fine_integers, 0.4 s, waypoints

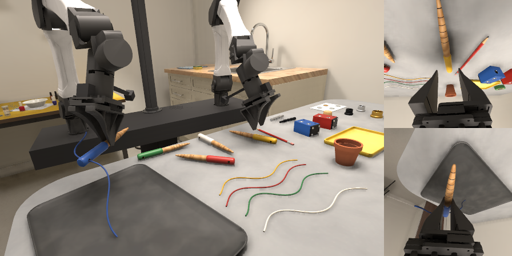R 384 -217 121, 31 -27 -91, 66 75 1, 15. L 359 250 57, 45 18 -88, -37 93 0, 48. Camera 899 -231 312, -86 38 -34, 43 90 -6
38365,-21668,12069,9753,25627,-1999,1475,35941,25037,5652,-4986,25993,1249,4799

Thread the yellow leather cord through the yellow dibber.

38384,-21660,12071,9752,25621,-1991,996,35962,25034,5667,-4983,25987,1245,4780
